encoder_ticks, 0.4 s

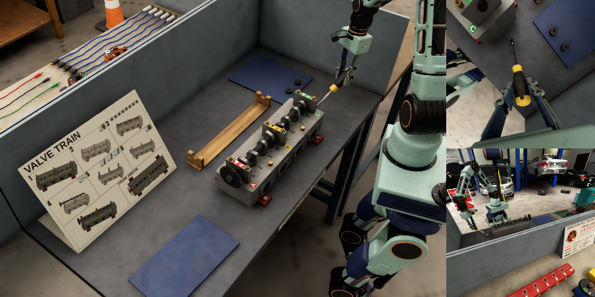R joints 71 29 12 109 -1 45 73, 270 -386 139, 5 8 -100, 74 -67 -1, 31. Torso joints 434. Base. Camera 227 1024 1140, 24 -65 -72, -94 -34 0
2850,2375,2182,3284,2035,2564,2876,31,434,0,0,2048

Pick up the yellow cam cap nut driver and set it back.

2825,2448,2129,3290,1982,2465,2892,28,434,0,0,2048
